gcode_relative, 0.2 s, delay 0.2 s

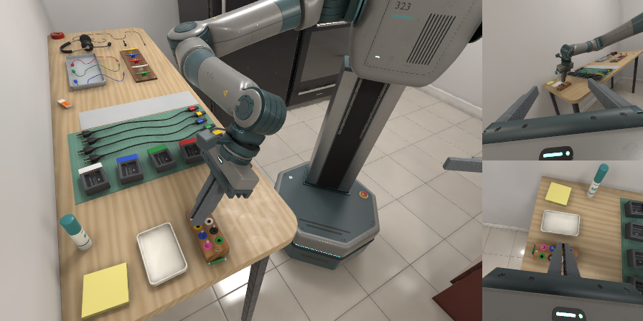R 689 -408 56, 35 -35 -87, -71 -71 0, 5. L 598 50 215, 14 -99 -7, -99 -14 -8, 128. Camera 965 -260 514, -71 -16 -69, -27 96 6

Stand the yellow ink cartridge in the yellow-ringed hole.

T1 G91 G1 X0.0 Y0.3 Z-0.9 A-2.2 B-2.1 C0.0 S0.0
